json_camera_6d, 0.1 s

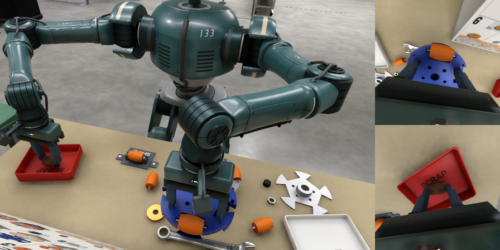R -402 94 721, -5 79 61, -97 -18 17, 43. L 15 161 476, -5 79 61, -97 -19 17, 82. Base. Camera 1369, 5 -79 -61
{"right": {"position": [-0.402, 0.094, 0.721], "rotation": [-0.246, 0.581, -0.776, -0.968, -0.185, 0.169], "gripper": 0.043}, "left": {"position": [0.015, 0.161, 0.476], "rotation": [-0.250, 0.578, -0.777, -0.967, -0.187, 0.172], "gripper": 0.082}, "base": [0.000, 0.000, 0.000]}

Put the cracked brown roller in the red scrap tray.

{"right": {"position": [-0.402, 0.095, 0.722], "rotation": [-0.247, 0.580, -0.777, -0.968, -0.184, 0.170], "gripper": 0.030}, "left": {"position": [0.015, 0.158, 0.475], "rotation": [-0.250, 0.583, -0.773, -0.967, -0.186, 0.172], "gripper": 0.070}, "base": [0.000, 0.000, 0.000]}
